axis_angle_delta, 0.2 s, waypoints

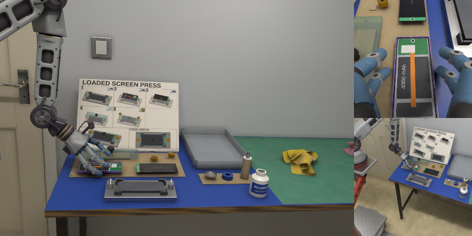R 527 -384 37, -1 -75 -66, -100 0 1, 84, tips 18 -50 146, 18 50 147, -18 50 147, -18 -50 147. Base. Camera -488 -453 540, 94 -17 -31, -15 -99 8

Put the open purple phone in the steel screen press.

position: -0.1 0.1 -0.1; rotation: 0.89 -0.07 -0.45 1.0; gripper: 7.4; thumb: 0.0 0.7 0.0; index: 0.0 -0.6 0.0; middle: 0.0 -0.6 0.0; ring: 0.0 0.6 0.0
base: 0.0 0.0 0.0
